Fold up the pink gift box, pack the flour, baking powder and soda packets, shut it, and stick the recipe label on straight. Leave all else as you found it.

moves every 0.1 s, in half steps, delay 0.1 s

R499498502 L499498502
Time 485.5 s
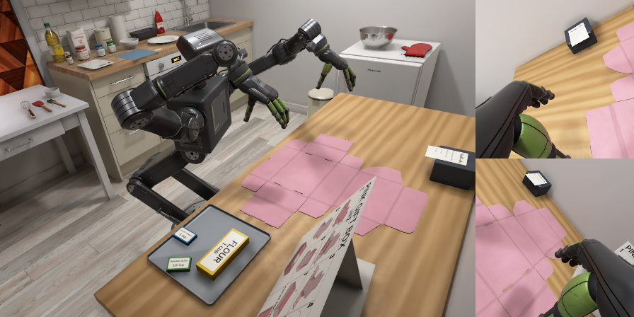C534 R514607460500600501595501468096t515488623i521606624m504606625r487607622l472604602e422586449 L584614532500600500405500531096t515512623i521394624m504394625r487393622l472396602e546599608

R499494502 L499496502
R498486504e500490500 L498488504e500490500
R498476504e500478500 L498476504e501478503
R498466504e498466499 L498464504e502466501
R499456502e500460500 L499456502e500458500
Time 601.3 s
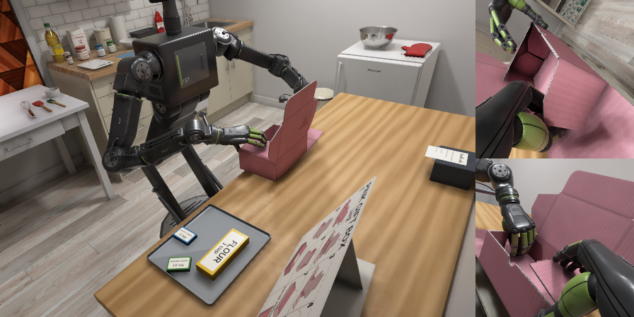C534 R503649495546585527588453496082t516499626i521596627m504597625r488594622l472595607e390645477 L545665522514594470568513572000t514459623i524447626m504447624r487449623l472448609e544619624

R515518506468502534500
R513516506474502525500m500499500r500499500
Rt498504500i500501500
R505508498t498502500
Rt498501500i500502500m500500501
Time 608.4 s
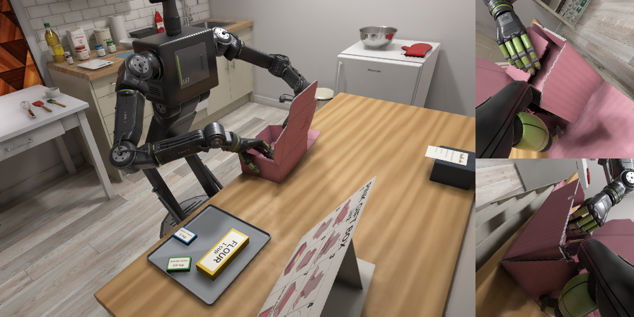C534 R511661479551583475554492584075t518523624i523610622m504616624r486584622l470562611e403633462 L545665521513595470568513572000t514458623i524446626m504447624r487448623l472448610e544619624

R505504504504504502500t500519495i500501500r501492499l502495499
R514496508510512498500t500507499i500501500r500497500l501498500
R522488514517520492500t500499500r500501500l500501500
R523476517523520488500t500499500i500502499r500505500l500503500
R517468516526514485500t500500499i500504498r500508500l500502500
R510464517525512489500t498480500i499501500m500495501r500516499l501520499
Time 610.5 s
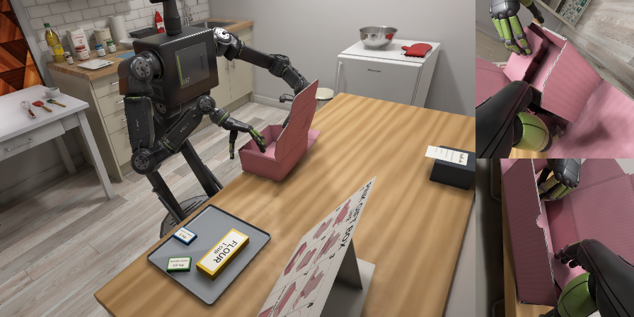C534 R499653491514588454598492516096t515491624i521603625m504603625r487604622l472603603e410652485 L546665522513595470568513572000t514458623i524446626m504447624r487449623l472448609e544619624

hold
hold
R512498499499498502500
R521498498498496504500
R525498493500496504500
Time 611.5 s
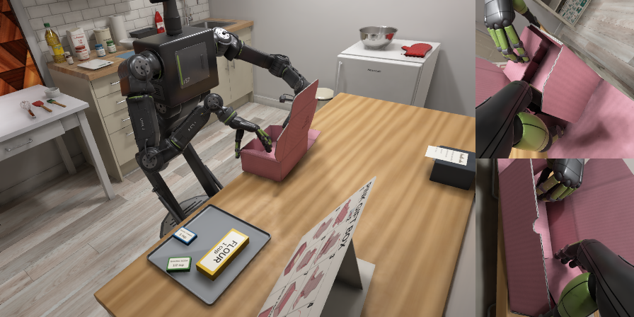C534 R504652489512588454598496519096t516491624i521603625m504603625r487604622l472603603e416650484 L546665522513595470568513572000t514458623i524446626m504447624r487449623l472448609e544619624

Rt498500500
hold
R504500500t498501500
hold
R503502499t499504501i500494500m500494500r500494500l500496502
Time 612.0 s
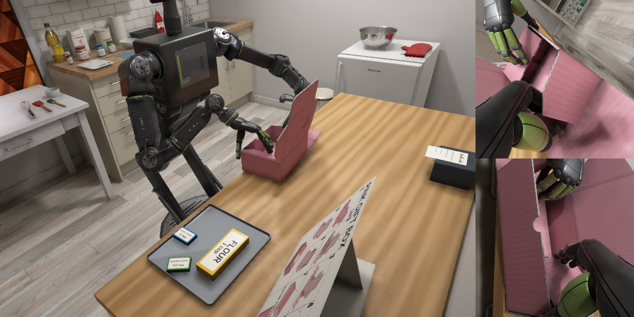C534 R505652488512588454598497519096t515490623i521603625m504603625r487604622l472603603e417650483 L546665522513595470568513572000t514458623i524446626m504447624r487449623l472448609e544619624

R498504495501498503500t500503501i500487500m500488500r500488500l500491504
R495508491500498504500i500487500m500488500r500488500
R494512489499498508500i500487500m500488500r500488500l500494503
R495516491498498510500i500486500m500488500r500488500l500488502
R497518492499498508500i500493500m500488500r500494500
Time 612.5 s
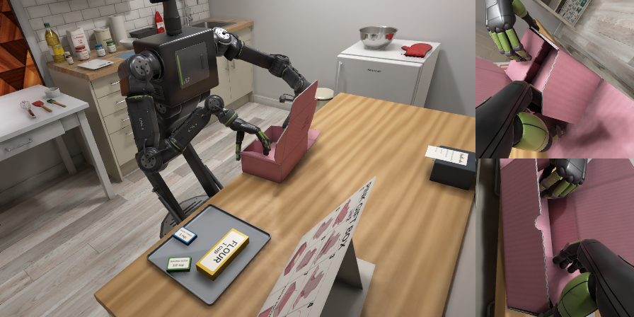C534 R504654487510588454598499520084t515492624i521591625m504592625r487590622l472594607e416649482 L546665522513595470568513572000t514458623i524446626m504447624r487449623l472448610e544619624

R497518492499496506500i500494500m500495500r500495500
R498516490499494508500m500495500r500497500l500498500
R498516490498494510500t500507502i500497501m500499500r500495500l500497500
R499516493498496510500t500509502i500497500m500499500r500499500
R497518492500496511500
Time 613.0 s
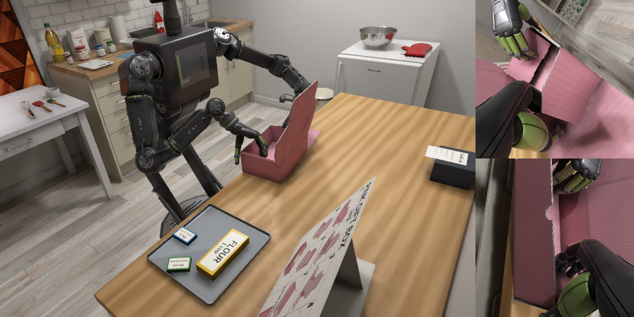C534 R502657486507588452597506525074t515493624i521580625m504583625r487582621l473582609e415649481 L546665522513595470568513572000t514458623i524446626m504447624r487449623l472448610e544619624

R498520490499496513500
R500516489497498512500r500499500
R500514489499498508500
R500512491499498506500r500499500
R498512490499498506500m500499500
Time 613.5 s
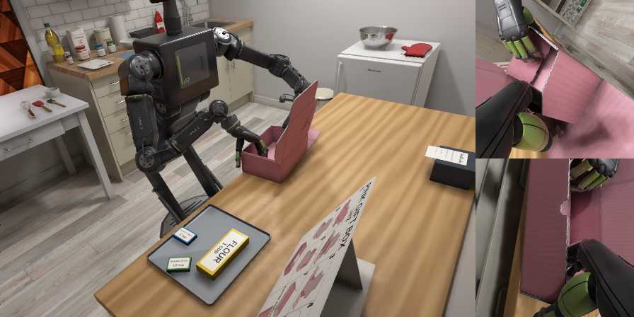C534 R501660485502587451595514529065t515501626i521578625m504583625r487585621l473580609e415648479 L546665522513594470568513572000t514458623i524446626m504447624r487448623l472448610e544619624

R498512490499500506500r500499500
R500510491499502506500
hold
hold
hold
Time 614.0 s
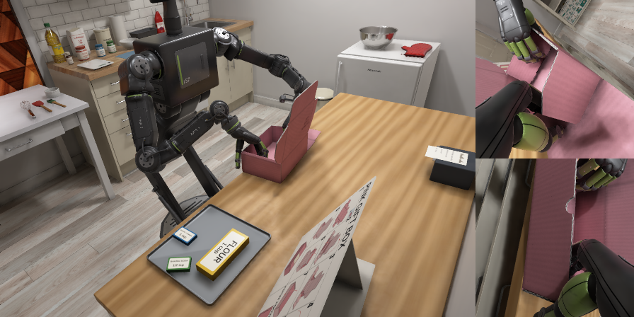C534 R501661484501586450594517530066t515501626i521578625m504585625r487587621l472580609e416647479 L546665522513594470568513572000t514458623i524446626m504447624r487448623l472447610e544619624

hold
hold
R500510491
hold
hold
R501510492
hold
R501512492t500502500i500499500m500497500r500499501l500498500
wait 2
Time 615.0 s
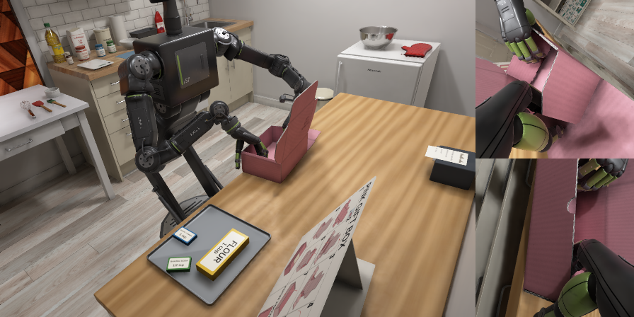C534 R501662484501586450594517530066t515500626i521578625m504585625r487587621l472580609e415647479 L546665522513594470568513572000t514458623i524446626m504447624r487448623l472447610e544619624

R500508489
Ri500499500m500496500
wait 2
Ri501494501m500491501r500488500l500491501
Ri502493501
Rt499501500i501493501
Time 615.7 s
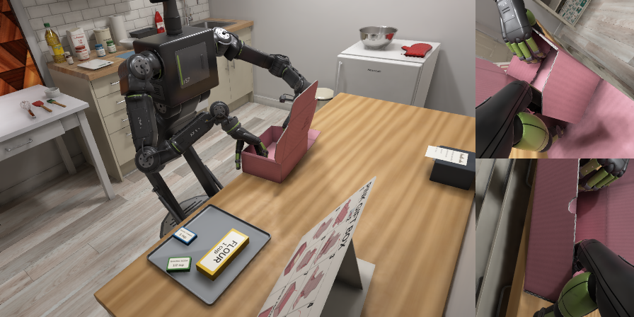C534 R501662484501586450594517531062t516502626i522574626m504583626r487585622l472578609e415647479 L546665522513594470568513572000t514458623i524446626m504447624r487448623l472447610e544619624

Rt498503500i500491499r500492500
Ri499490499r500494500
Ri499490498m500494500
hold
hold
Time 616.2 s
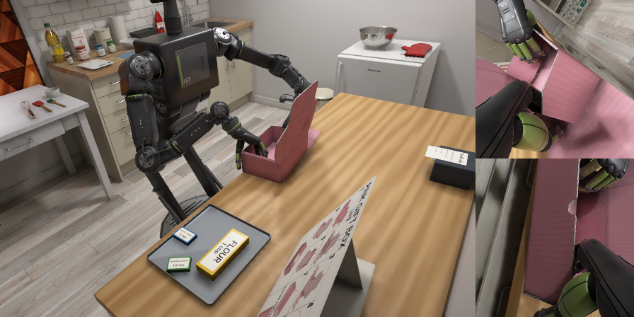C534 R501662485501587450594517531056t515502626i522567626m504579627r487582623l472575610e415647479 L546665522513594470568513572000t514458623i524446626m504447624r487448623l472447610e544619624

hold
R496506485497504507500
R493506482492504509500
R492506479486506511500
R492506479484506512500
R491504476485506513500
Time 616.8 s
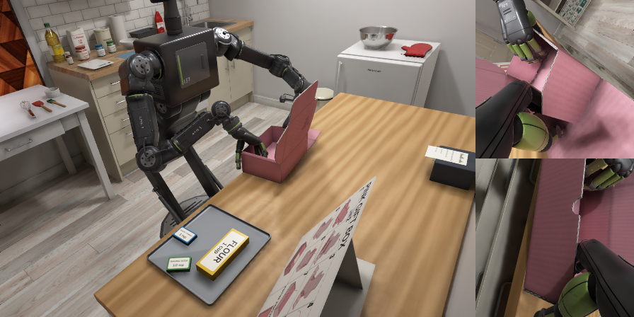C534 R501662484498584445593522530056t515502626i522567626m504580627r487582623l472575610e417647478 L546665522513594470568513572000t514458623i524446626m504447624r487448623l472447610e544619624

R490504478488506512500
R492504479492506508500m500494499
Rt500501500
Rl500496500
Ri499491498
R491504481499504502500
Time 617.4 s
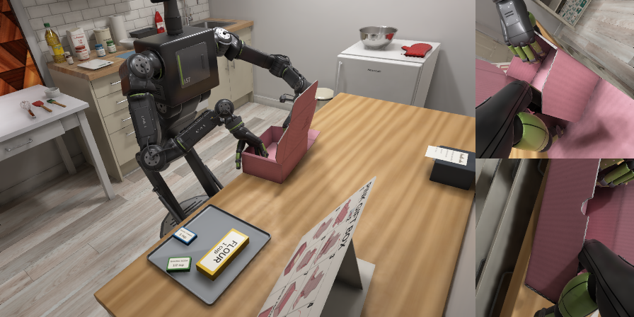C534 R501662483494579439591529528056t515503626i522568626m504580627r487582623l472575610e419646478 L546665522513594470569513572000t514458623i524446626m504447624r487448623l472447610e544619624

R490504478504494500500
R491504476511482496500
R492504474514476493500
R493504475517474492500r500496500
R493504475517472492500m500496500r500495500
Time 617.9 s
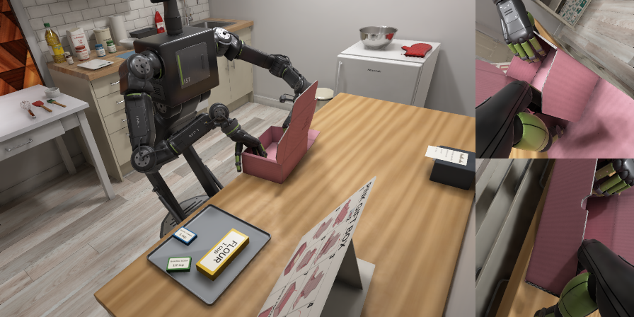C534 R500663481507584446586522545054t515503626i522568626m504577627r487579623l472574610e413644475 L546665522513594470569513572000t514458623i524446626m504447624r487448623l472447610e544619624

R495504476515472491500m500496500r500495500
R497506477515472491500r500495499
R499506478516472489500i499489497m500497500r500495499
R499504478516472489500m500497500l499499500
R499504478516470489500m500497501r500496500l499499500
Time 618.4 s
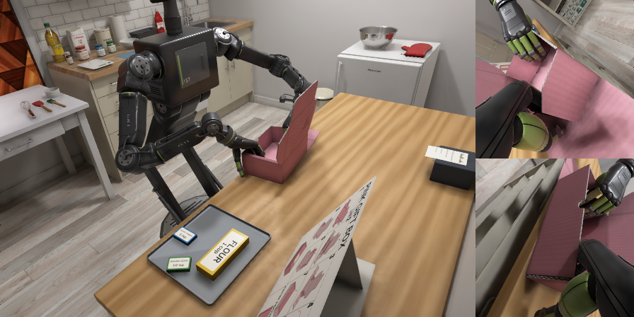C534 R501663479527590465572506569052t514504626i522568626m504573627r487574622l473572610e403640469 L546665522513594470568513572000t514458623i524446626m504447624r487448623l472447610e544619624

R499506478514470489500m500493499l500498500
R501504478514472489500i499491498m500493499r500492499
R499504482508482491500r500492498
Rr500492498
Ri499491498m500495499
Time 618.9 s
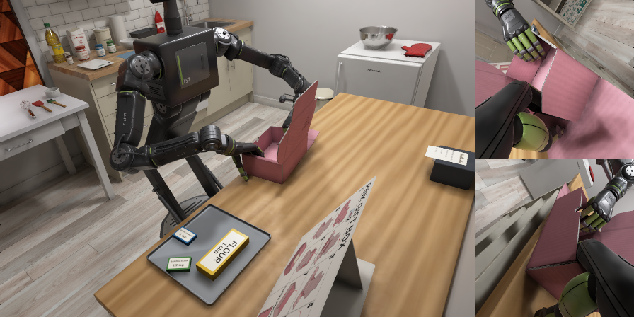C534 R502664478539591484556491582049t514504626i522567626m504569627r487569622l473570610e400637466 L546665522513594470568513572000t514458623i524446626m504447624r487448623l472447610e544619624

Rm500494500r501495499
R497502488t500499499i499502500m500503498r501501500l500493499
Rt502515499m500504498l500488498
Rt503529499l500494499
Rt503530498i500500499m500498499r500501500l500502500
Rt503527496i500493500m499493501r499493501l499492500
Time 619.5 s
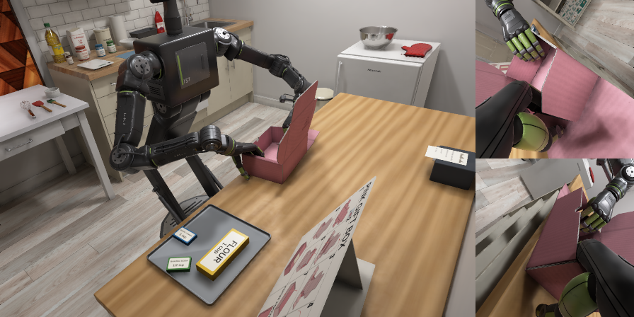C534 R502664478539591483556491583039t516516625i521570626m504571626r488570622l472568610e400637466 L546665522513594470568513572000t514458623i524446626m504447624r487448623l472447610e544619624

Rt504525494i501493501m499488497l500487498
Rt504523493m499487495
Rt503519493i501497500m500491495r500496500
Rt503525488i501500500
Rt503527485
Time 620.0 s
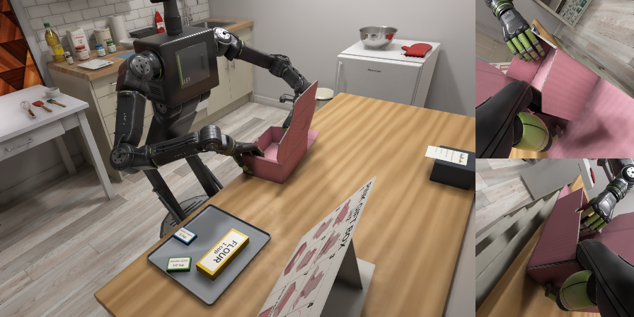C534 R502664478539591483555492583008t519543622i522566627m503566625r486567624l472566610e401636466 L546665522513594470568513572000t514458623i524446626m504447624r487448623l472447610e544619624

Rt502526486r500496499
Ri500499500r500495499
Rt502524487
Ri501500500
R502506495t501517491i500502500r501494499l499493499
R503510497
R504514495i500502500
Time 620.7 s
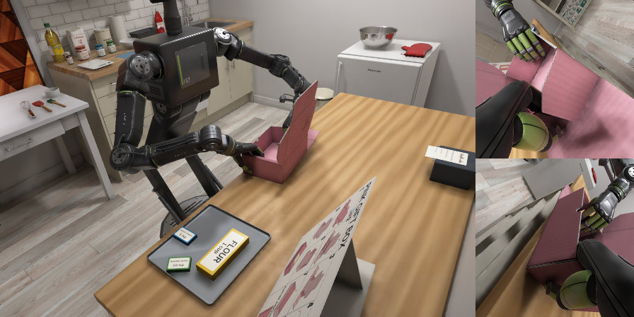C534 R502664477538591483555493583008t519545622i522569627m503567625r486568624l472567610e401636465 L546665522513594470568513572000t514458623i524446626m504447624r487448623l472447610e544619624

R504520495
R504526495i501500500
R505532493
R505538493
R505542493
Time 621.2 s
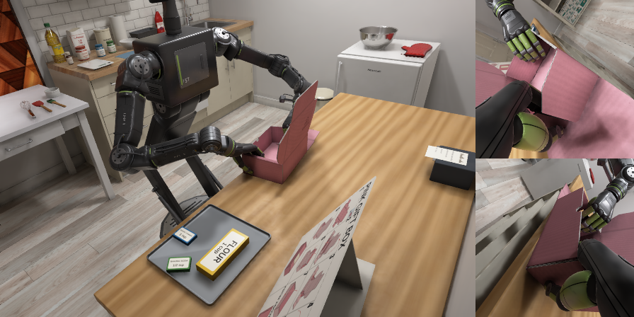C534 R502664477540590483555491583009t519545621i522571628m503567624r486567624l472567610e401637466 L545665522514594470568513572000t514458623i524446626m504447624r487448623l472447610e544619624

R504542495
hold
Rt501512495l499495499
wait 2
R502530495
R502518495
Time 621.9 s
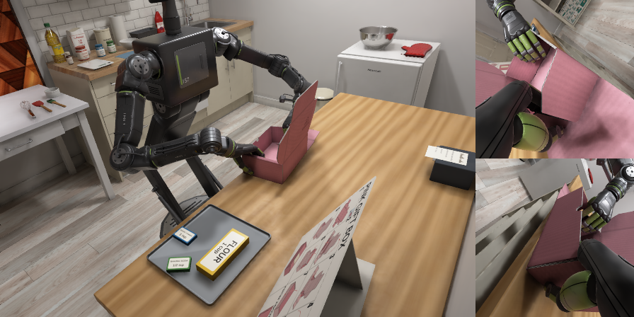C534 R503665478540590484555490583010t519543622i523571627m503565623r486566624l471567609e401637466 L545665522514594470568513572000t514458623i524446626m504447624r487448623l472447610e544619623

R502510495
R502504495
hold
R504504495t501512495
hold
hold
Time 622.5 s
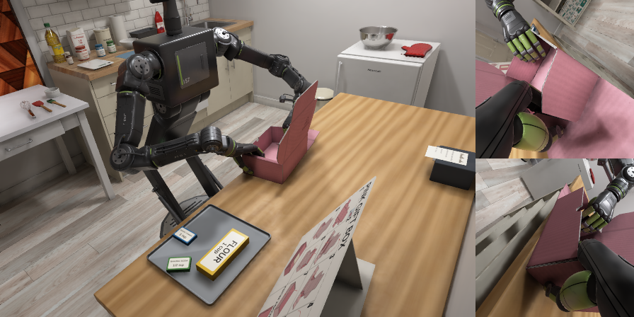C534 R503665478539591484555491583010t519543622i523570627m503566624r486567624l471567609e401637466 L545665522513595470568513572000t514458623i524446626m504447624r487448623l472447610e544619624

Ri500508501
hold
Ri500508500
Rt500512495i501508500
Ri502508500
Ri503508500
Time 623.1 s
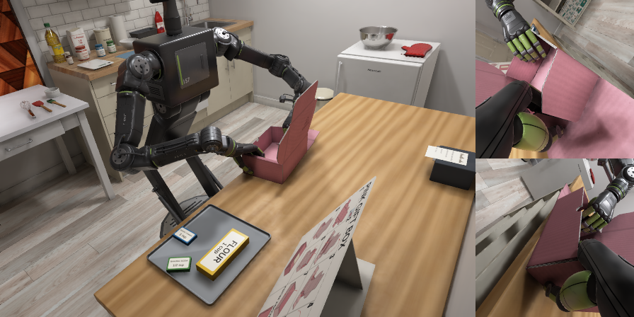C534 R503665478539591484555491583016t519543622i523582628m503566624r486567624l471567609e401637466 L545665522513595470568513572000t514458623i524446626m504447624r487448623l472447610e544619624

Ri503508499
Ri503508499
Ri501508499
hold
hold
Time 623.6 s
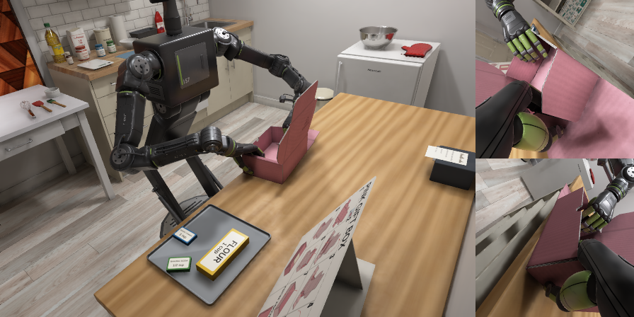C534 R503665478539591484555491583022t519543622i526593627m503566624r486567624l471567609e401637466 L545665522513595470568513572000t514458623i524446626m504447624r487448623l472447610e544619624

R502512495
R502518495
R505524493
R505530493
R505536493
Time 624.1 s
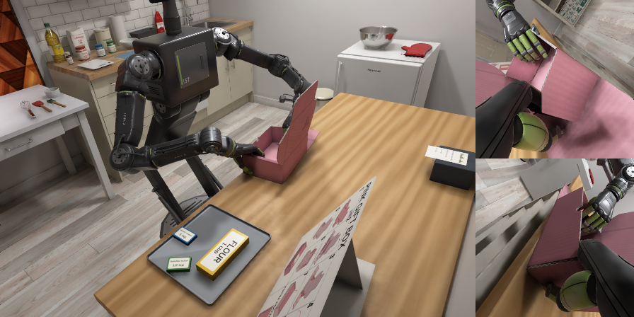C534 R503665478540590484555491583022t519543622i526595627m503565623r487566624l472567609e401637466 L545665522514594470568513572000t514458623i524446626m504447624r487448623l472447610e544619624

R503542493i499508498
R503542493
R503542493i498509497
Ri499508497
Ri500508497
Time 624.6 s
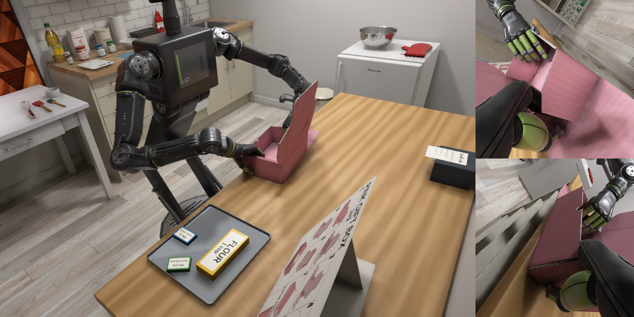C534 R503665478540590484556490583027t518542622i524603625m503565623r487566624l471566609e401637466 L545665522514594470568513572000t514458623i524446626m504447624r487448623l472447610e544619623

Ri502508497
hold
hold
R500538489
R498536486
R498536486
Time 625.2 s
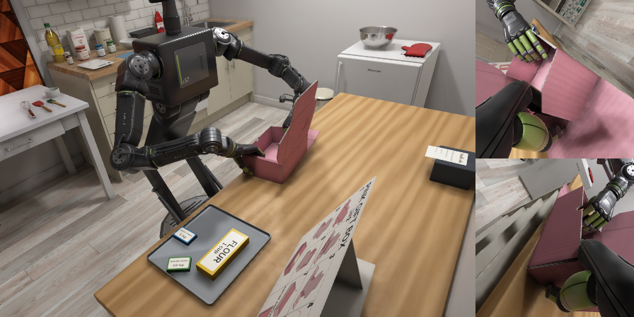C534 R503665478539590484556490583031t518542622i526612622m503565623r487566624l471566609e401637466 L545665522514594470568513572000t514458623i524446626m504447624r487448623l472447610e544619623

R498536486
hold
hold
Rt497488501i503507496
Rt497486502i504507496
Rt498485502i505507496
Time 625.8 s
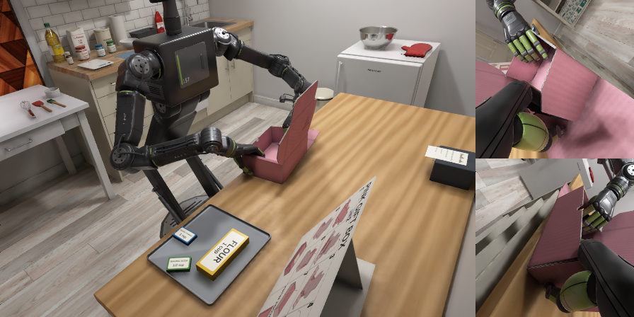C534 R503665478539591484556491583036t517539622i527615620m503564623r487565624l471566609e401637466 L546665522513594470568513572000t514458623i524446626m504447624r487448623l471447610e544619623

Rt498486502i503507496
Rt499495501i501507496
Rt499499500i498507496l500496499
Rt500503500i495506497
hold
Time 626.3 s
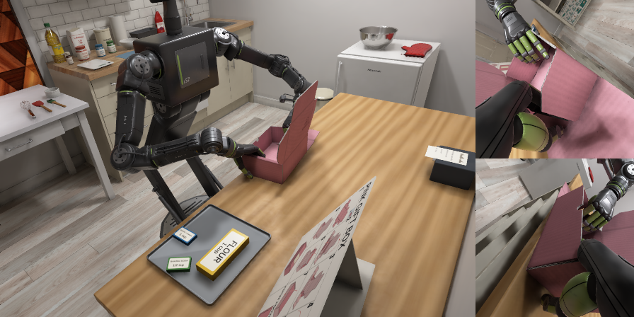C534 R503666478539591484556491582054t515525624i529626614m503563623r487564624l471565609e401637466 L546665522513594470569513572000t514458623i524446626m504447624r487448623l472447610e544619624

hold
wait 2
Rt499491500i504497503
Rt498483501i505497503
Rt497481501i505497502
Rt496481500i504496502
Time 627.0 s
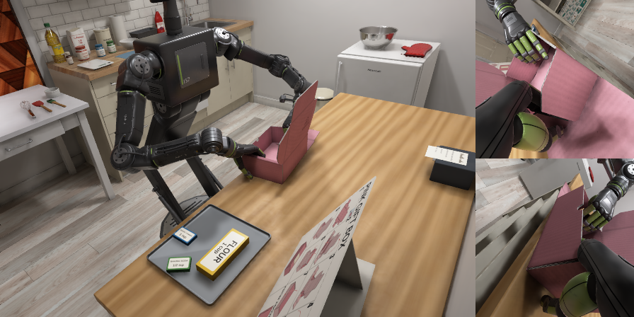C534 R503666478539591484556491582059t514520625i529626613m503563623r487564623l471565609e401637466 L546665522513594470569513572000t514458623i524446626m504447624r487448623l472447610e544619623

Rt497482498i501498501l500496499
Rt497484498i498503498
Rt498487498i495506496
Rt499490498i495506496
Rt499489496i495506496
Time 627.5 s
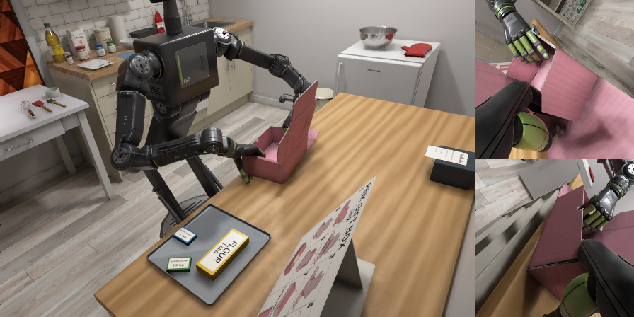C534 R503666478539591484556491582084t509493624i528622617m503563623r487564623l471564609e401637466 L546665522513594470569513572000t514458623i524446626m504447624r487448623l472447610e544619623

Rt499489496i498506496
hold
hold
R496534483496498498500
R499536482
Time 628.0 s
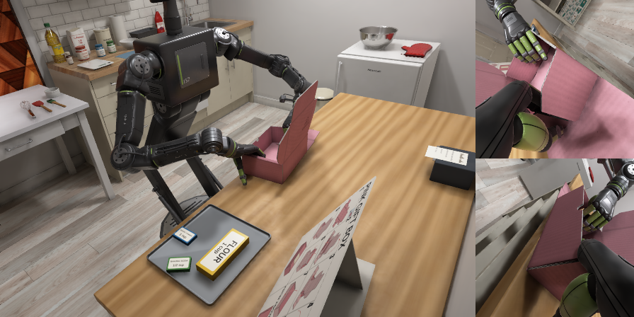C534 R503666478539591484556491582096t508480619i524628613m503563623r487564623l471564609e401637466 L546665522513594470569513572000t514458623i524446626m504447624r487448623l472447610e544619623

R501538483495496496500
R503540484
R503540484496496498500t500498499i505499501
R503542484496496498500i505497502r500497500
R504542482t500498499i505496502l500497499
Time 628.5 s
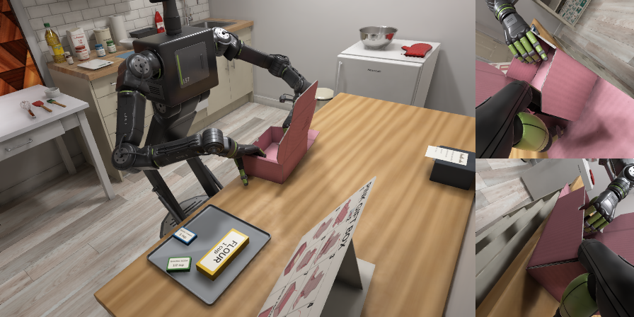C534 R504666478540590484554491584096t508479619i525628613m503561622r487563623l471562608e402637466 L546665522514594470568513572000t514458623i524446626m504447625r487448623l471447610e544619623

Ri504496502r500497500
Ri502497502m500497499r500497500
Ri499497502m500495498l500497500
Ri495497502m501496501r501504499l499502500
R501540483i494498502l499503500
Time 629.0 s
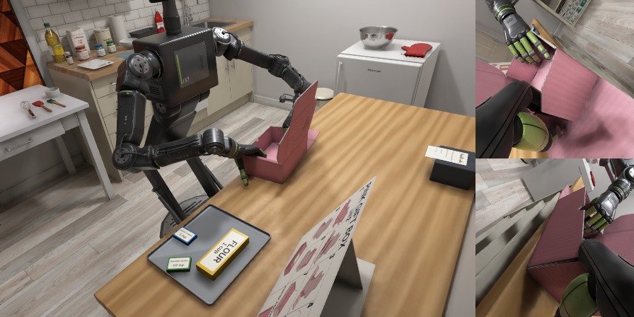C534 R504666478540590484553491584096t508477618i531622616m503560622r487560624l472561608e403637466 L546665522514594470568513572000t514458623i524446626m504447625r487448623l471447610e544619623

Ri495498502m501496501r502504499
Ri496498501m501496500r500503499
Ri499502499m501496500r500500499l500499500
Ri502506496m501496500
hold
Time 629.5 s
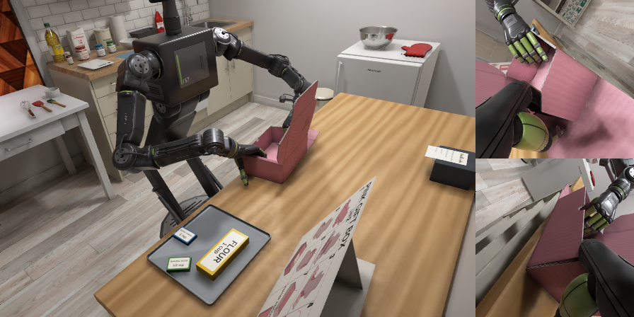C534 R504666478540590484553491584096t508477618i524617619m505559625r488565622l471564608e403637466 L546665522514594470568513572000t514458623i524446626m504447625r487448623l471447610e544619623

hold
hold
R501540483496498498500
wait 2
R501530487
R500520489498500499500
R501508494
